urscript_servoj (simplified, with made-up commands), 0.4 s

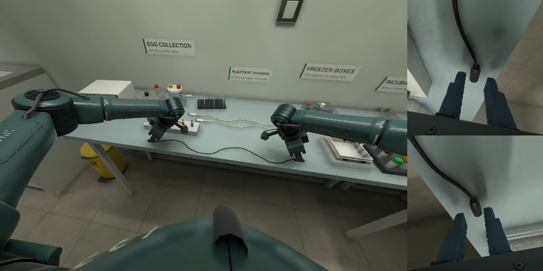R joints 86 36 -105 85 -112 99 -37, 507 -312 36, -3 -56 -83, 100 -4 0, 23. L joints 86 31 -106 81 -115 97 -45, 535 284 35, 7 58 -81, -99 14 1, 25. Torso joints 349. Base. Camera 111 10 481, 72 9 -69, 12 -99 0
right: servoj([1.5014, 0.6361, -1.8380, 1.4765, -1.9596, 1.7328, -0.6493])
right: rq_move(201)
left: servoj([1.5040, 0.5387, -1.8571, 1.4149, -2.0143, 1.6921, -0.7779])
left: rq_move(197)
set_torso([0.349])
set_base([0.000, 0.000, 0.0000])

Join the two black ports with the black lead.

right: servoj([1.4665, 0.6320, -1.8500, 1.4412, -1.9803, 1.6916, -0.6525])
left: servoj([1.4745, 0.5362, -1.8687, 1.3915, -2.0353, 1.6522, -0.7875])
